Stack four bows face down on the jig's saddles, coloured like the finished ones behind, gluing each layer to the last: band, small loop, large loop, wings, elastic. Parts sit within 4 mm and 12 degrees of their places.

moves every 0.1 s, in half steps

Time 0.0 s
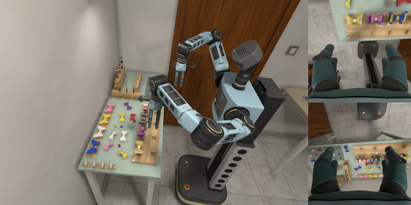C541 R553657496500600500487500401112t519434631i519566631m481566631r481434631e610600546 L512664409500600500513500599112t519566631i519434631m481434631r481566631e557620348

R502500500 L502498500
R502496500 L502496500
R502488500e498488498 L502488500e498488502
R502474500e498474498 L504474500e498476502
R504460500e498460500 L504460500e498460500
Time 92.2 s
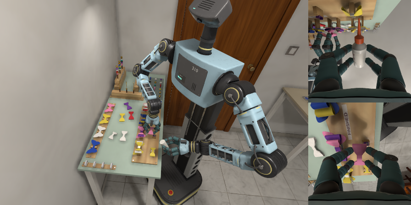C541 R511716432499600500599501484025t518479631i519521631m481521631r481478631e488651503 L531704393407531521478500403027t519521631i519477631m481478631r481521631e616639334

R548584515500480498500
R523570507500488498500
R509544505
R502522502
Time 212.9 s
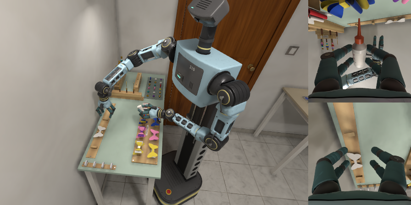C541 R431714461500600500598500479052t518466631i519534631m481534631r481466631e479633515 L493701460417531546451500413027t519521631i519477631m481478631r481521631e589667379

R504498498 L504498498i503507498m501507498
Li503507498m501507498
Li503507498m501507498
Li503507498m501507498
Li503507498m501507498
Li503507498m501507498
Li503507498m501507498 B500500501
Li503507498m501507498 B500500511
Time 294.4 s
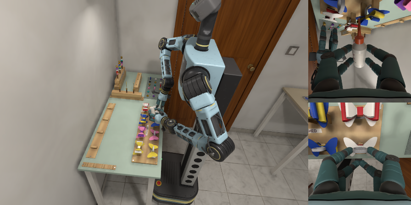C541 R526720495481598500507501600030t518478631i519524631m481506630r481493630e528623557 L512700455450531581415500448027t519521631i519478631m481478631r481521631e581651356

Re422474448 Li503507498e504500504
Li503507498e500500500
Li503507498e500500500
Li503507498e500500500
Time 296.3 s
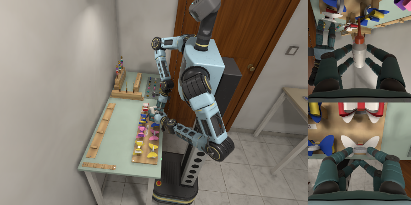C541 R526724495483598500505501600030t518478631i519524631m481506630r481493630e518620551 L512701456450531581415500448027t519521631i519478631m481478631r481521631e581651356

R502520502e515518504 Li503507498
R502522502e517520506 Li503507498
Re513514505 Li503507498
R500508500 Li503507498
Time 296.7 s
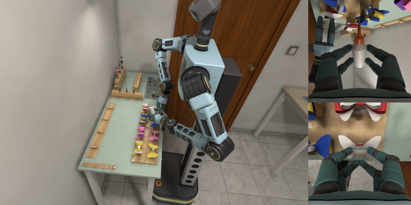C541 R526727496484599500505501600030t518478631i519524631m481506630r481493630e520623551 L512701456450531581415500448027t519521631i519478631m481478631r481521631e581651356

Li503507498
Li503507498
R502500500 Li503507498
Li503507498
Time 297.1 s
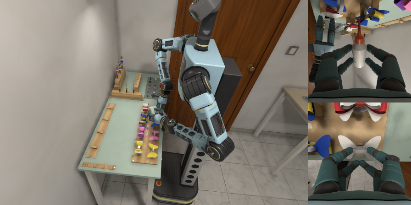C541 R526727496484599500505501600030t518478631i519524631m481506630r481493630e521623552 L512701456450531581415500448027t519521631i519478631m481478631r481521631e581651356

R502500500t500502499i500497499m500498499r500502499 Li503507498
Rt500501500i500499500m500499500r500501500 Li503507498
Rt500498500i500502500m500502500r500498500 Li503507498
Rt500496500i500504500m500504500r500496500 Li503507498
Rt500490500i500509500m500514500r500486500 Li503507498
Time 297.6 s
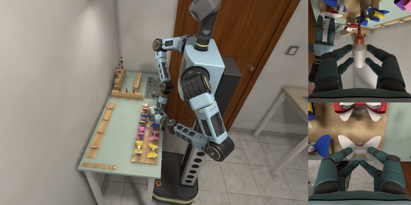C541 R526727496484599500505501600034t518476631i519526631m481508631r481491630e521623552 L512701456450531581415500448027t519521631i519478631m481478631r481521631e581651356

Rt500489500i500511500m500522500r500479500 Li503507498
Rt500495500i500505500 Li503507498
Rt501500500i500499500m500513500r500488500 Li503507498
Rt500502500 Li503507498
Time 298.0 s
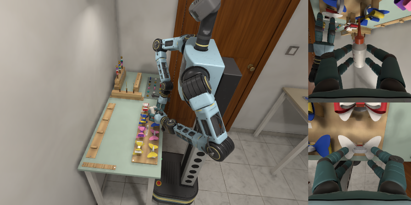C541 R526727496484599500505501600048t519468631i519533631m481529631r481472631e521623552 L512701456450531581415500448027t519521631i519478631m481478631r481521631e581651356

Li503507498
R502494500t500501500 Li503507498
R502480500e516496516 Li503507498
R500462500e532492531 Li503507498
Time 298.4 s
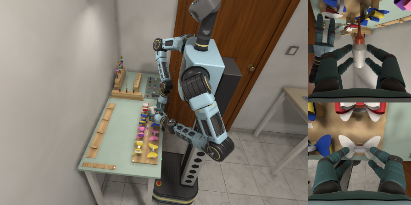C541 R526726496484599500505501600045t519469631i519531631m481530631r481470631e521623552 L512701455450531581415500448027t519521631i519478631m481478631r481521631e581651356

R496442502e547484545 Li503507498
R487422512e563472555 Li503507498
R468404524e582458567 Li503507498
R444392539e598450569 Li503507498
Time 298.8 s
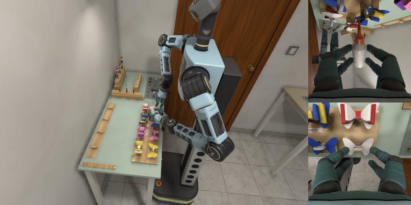C541 R523713498484599500506501600045t519469631i519531631m481530631r481470631e530619561 L512701456450531581415500448027t519521631i519478631m481478631r481521631e581651356

R417386552e600444561 Li503507498
R406388557e582442545 Li503507498
R408396557 Li503507498
R423412547 Li503507498
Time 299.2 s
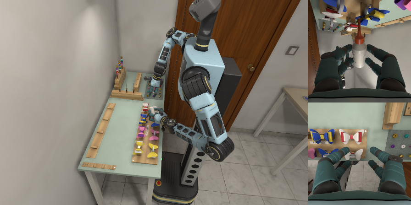C541 R509695507484599500505501600045t519469631i519531631m481530631r481470631e545610569 L512701456450531581415500448027t519521631i519478631m481478631r481521631e581651355

R446432534 Li503507498
R466454522 Li503507498
Li503507498
Li503507498
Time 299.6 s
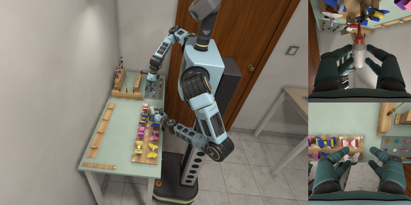C541 R503688511484599500505501600045t519469631i519531631m481530631r481470631e549605571 L512701456450531581415500448027t519521631i519478631m481478631r481521631e580651355

R498496500 Li503507498
Li503507498
Li503507498
Li503507498
Li503507498
Li503507498
R502500500 Li503507498
Li503507498
Li503507498
Li503507498
Li503507498
Li503507498
Li503507498
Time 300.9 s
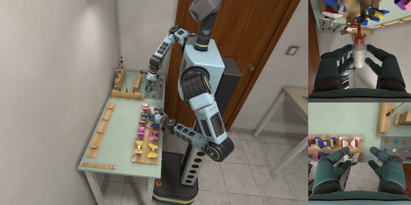C541 R503688511484599500505501600045t519469631i519531631m481530631r481470631e549605571 L512701456450531581415500448027t519521631i519478631m481478631r481521631e580651355

Li503507498 B500500494
Li503507498 B500501484
Li503507498 B501502471
Li503507498 B501503459
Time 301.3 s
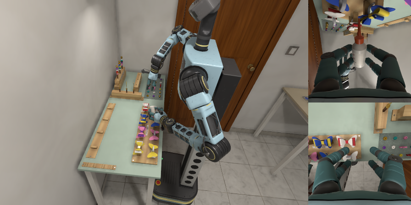C541 R506688514484599501510501600045t519469631i519531631m481530631r481470631e554605572 L512701458454531583412500452027t519521631i519478631m481478631r481521631e576651355

Li503507498 B502504448
Li503507498 B502505438
Li503507498 B502505431
Li503507498 B502505426
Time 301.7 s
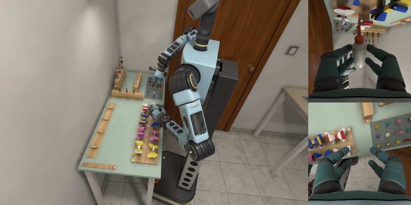C541 R520688524484599504530501595045t519469631i519531631m481530631r481470631e576605571 L515701468472531591404500470027t519521631i519478631m481478631r481521631e560651354

Li503507498 B502506423
Li503507498 B502506422
Li503507498 B502505423
Li503507498 B503505427
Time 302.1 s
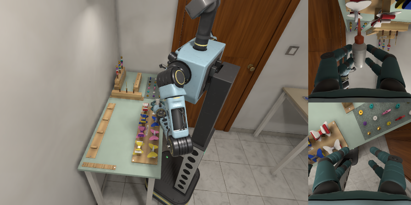C541 R539688532485599508551501586045t519469631i519531631m481530631r481470631e604605565 L521701479493531595400500493027t519521631i519478631m481478631r481521631e538651358

Li503507498 B502505433
Li503507498 B502504440
Li503507498 B501504449
Li503507498 B501503460
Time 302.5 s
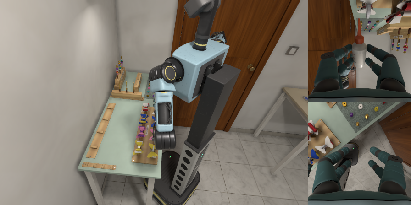C541 R553688535487599510565501576045t519469631i519531631m481530631r481470631e624605556 L527701486509531594400500510027t519521631i519478631m481478631r481521631e522651364

Li503507498 B501502473
Li503507498 B501501486
Li503507498
Li503507498
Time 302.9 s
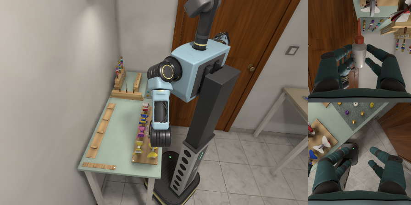C541 R556688536487599510567501574045t519469631i519531631m481530631r481470631e630605553 L528701487513531594401500514027t519521631i519478631m481478631r481521631e518651366

Li503507498
Li503507498
Li503507498
Li503507498
Li503507498
Li503507498
Li503507498
Li503507498
Li503507498
Li503507498
Li503507498
L495498494499498492500i503507498
L487498491500492478500i503507498
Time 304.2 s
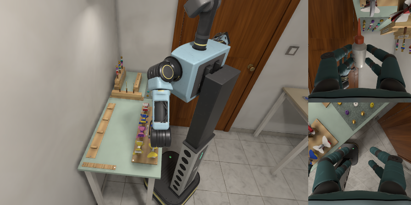C541 R556688536487599510567501574045t519469631i519531631m481530631r481470631e630605553 L528701487513531594401501513027t519521631i519478631m481478631r481521631e518651366

L472496483499484458500i503507498
L459496476497476436500i503507498
L448494470497470420500i503507498
L442494466496468410500i503507498
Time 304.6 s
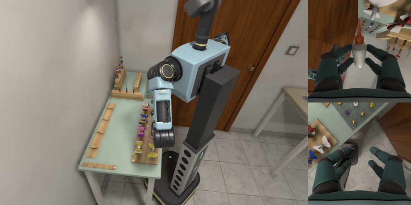C541 R556688536487599510567501574045t519469631i519531631m481530631r481470631e630605553 L522700484512529595405531502027t519521631i519478631m481478631r481521631e520649364

L440492467495466406500i503507498
L440492467495466404500i503507498
L440492467495464404500i503507498
L440494467495464404500i503507498
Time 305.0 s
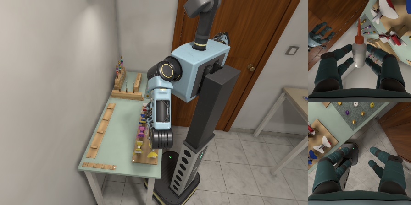C541 R556688536487599510567501574045t519469631i519531631m481530631r481470631e630605553 L514699479509527596430571487027t519521631i519478631m481478631r481521631e517646360

L440496467495464404500i503507498
L442498466497466406500i503507498
L440502467495468404500i503507498
L438504467493474404500i503507498
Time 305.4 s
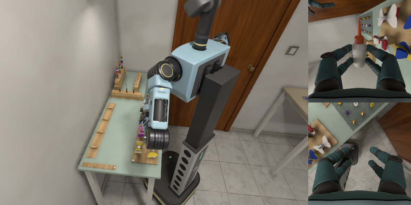C541 R556688536487599510567501574045t519469631i519531631m481530631r481470631e630605553 L503698473504526596488596475027t519521631i519478631m481478631r481521631e512642357

L436508465489480403500i503507498
L436510465489484401500i503507498
L434512465489486401500i503507498
L434516465489486399500i503507498e407466511
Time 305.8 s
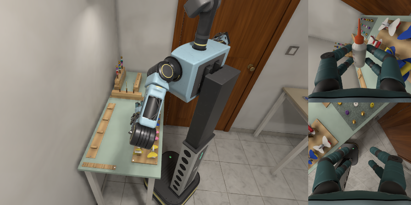C541 R556688536487599510567501574045t519469631i519531631m481530631r481470631e630605553 L493700469509528596537588471027t519521631i519478631m481478631r481521631e496637356

L434516465489486401500i503507498
L436518465487486401500i503507498
L438520467487486401500i503507498
L442526468487486401500i503507498
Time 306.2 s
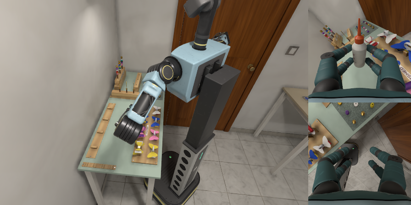C541 R556688536487599510567501574045t519469631i519531631m481530631r481470631e630605553 L483703463518527595580552470027t519521631i519478631m481478631r481521631e482632359

L448542472490488411500i503507498
L455566475492490430500i503507498
L467594480495494456500i503507498
L483616488496496478500i503507498
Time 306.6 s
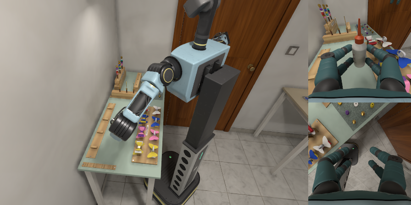C541 R556688536487599510567501574045t519469631i519531631m481530631r481470631e630605553 L474713458524522595597505475027t519521631i519478631m481478631r481521631e478638366

L495614494i503507498
L502596500i503507498
L502564500498500500500i503507498
L502536500i503507498
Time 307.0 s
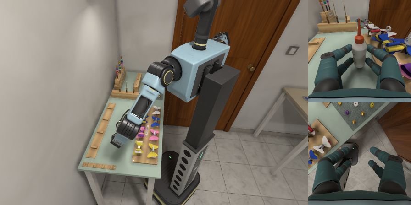C541 R556688536487599510567501574045t519469631i519531631m481530631r481470631e630605553 L473729458524521595597501475027t519521631i519478631m481478631r481521631e483650377

Li503507498
Li503507498
Li503507498
Li503507498
Li503507498
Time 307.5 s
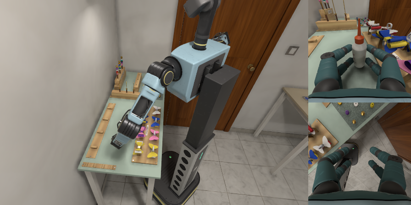C541 R556688536487599510567501574045t519469631i519531631m481530631r481470631e630605553 L473731458524522594597501475027t519521631i519478631m481478631r481521631e483651379

Li503507498
L502500498i503507498
L504506498i503507498
L504510498i503507498
L504512498502500500500i503507498
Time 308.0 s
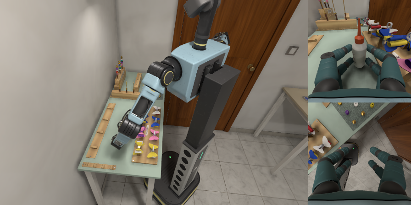C541 R556688536487599510567501574045t519469631i519531631m481530631r481470631e630605553 L473732458524522594597501475027t519521631i519478631m481478631r481521631e483652379

L502510500i503507498
L502508500i503507498
L500506500i503507498
Li503507498
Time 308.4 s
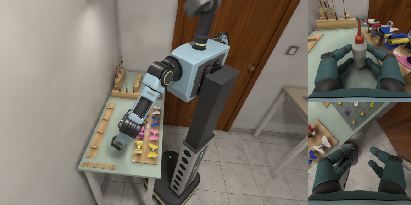C541 R556688536487599510567501574045t519469631i519531631m481530631r481470631e630605553 L473733458524521595597501475027t519521631i519478631m481478631r481521631e484653381

Li503507498
L502500498i503507498
Li503507498
Li503507498
Li503507498
Li503507498
Li503507498
L502498498i503507498
Li503507498
Li503507498
Li503507498
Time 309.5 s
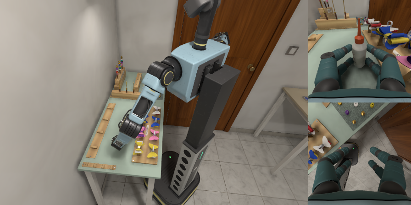C541 R556688536487599510567501574045t519469631i519531631m481530631r481470631e630605553 L473733457524521595597501475027t519521631i519478631m481478631r481521631e484653381

Li503507498
Li503507499
Lt500497499i502505499m500506498r500495498
Lt500499500i501502500m500502500r500498500
Lt500501500i500499500m500499500r500501500
Lt500503500i500497500m500497500r500503500
Lt500505500i500495500m500495500r500505500
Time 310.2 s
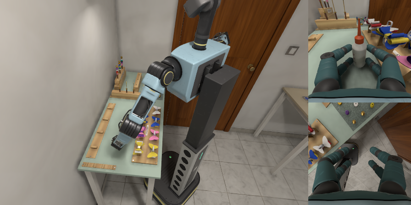C541 R556688536487599510567501574045t519469631i519531631m481530631r481470631e630605553 L473733457524521595597501475031t519523631i519476631m481476631r481523631e484653381

Lt500510500i500491500m500491500r500509500
Lt500508500i500494500m500493500r500507500
Lt500505500m500496500
Lt500501500
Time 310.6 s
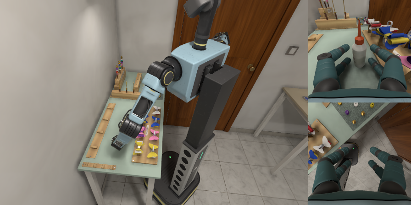C541 R556688536487599510567501574045t519469631i519531631m481530631r481470631e630605553 L473733457524521595597501475046t519531631i519469631m481469631r481531631e484653381

hold
L502498498
L499490488
L495478474
L491466459
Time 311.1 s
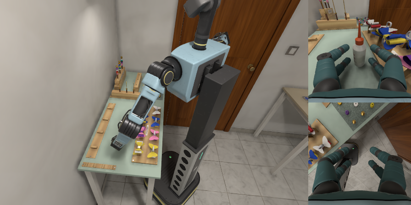C541 R556688536487599510567501574045t519469631i519531631m481530631r481470631e630605553 L473732455524522595597501475046t519531631i519469631m481469631r481531631e484652379

L490454449
L488440449
L489426455
L492404463
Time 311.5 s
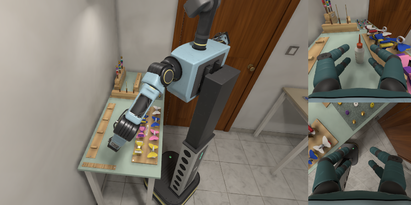C541 R556688536487599510567501574045t519469631i519531631m481530631r481470631e630605553 L471724448524522595597501476046t519531631i519469631m481469631r481531631e481643370

L495384472
L498374480
L500378486e454382465
L503400490e458398483
